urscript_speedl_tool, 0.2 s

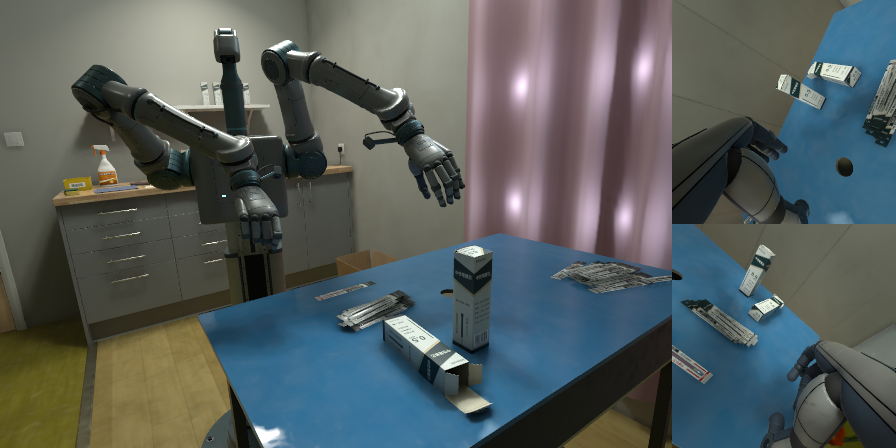R -154 225 747, 0 100 0, 50 0 -87, 23, tips 16 18 106, 16 77 106, 7 37 87, -9 31 78, -18 33 70. L 208 144 807, 31 94 13, -26 -5 97, 62, tips 15 -11 122, 21 -88 123, 4 -88 123, -12 -91 119, -28 -92 103. Camera 357, -1 23 97, 100 6 0

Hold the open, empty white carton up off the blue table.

speedl(in_tool([0.110, 0.020, 0.100, 0.00, 0.00, 0.00]), a=5) # right
rq_move(209) # right
set_thumb([-0.001, 0.009, -0.004]) # right
set_index([0.000, 0.001, -0.006]) # right
set_middle([0.001, -0.004, -0.003]) # right
set_ring([0.003, -0.001, -0.001]) # right
set_little([-0.004, -0.001, 0.005]) # right
speedl(in_tool([0.019, -0.117, 0.026, 0.24, -0.44, 0.50]), a=5) # left
rq_move(64) # left
set_thumb([-0.005, 0.082, 0.005]) # left
set_index([0.000, -0.040, -0.004]) # left
set_middle([0.000, -0.027, 0.000]) # left
set_ring([0.000, 0.000, 0.000]) # left
set_little([0.000, 0.000, 0.000]) # left
